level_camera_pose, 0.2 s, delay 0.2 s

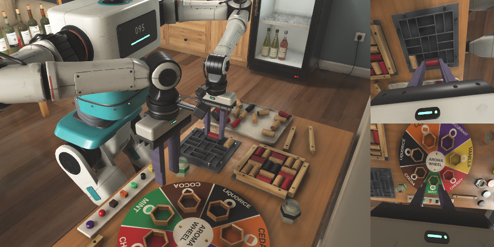R -47 501 552, 0 100 0, -59 0 -81, 40. L 96 637 909, 1 100 0, -85 1 52, 44. Base. Camera 668, -1 55 84, 100 1 0
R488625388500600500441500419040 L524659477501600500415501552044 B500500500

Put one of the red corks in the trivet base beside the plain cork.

L524660477500600500415500552059
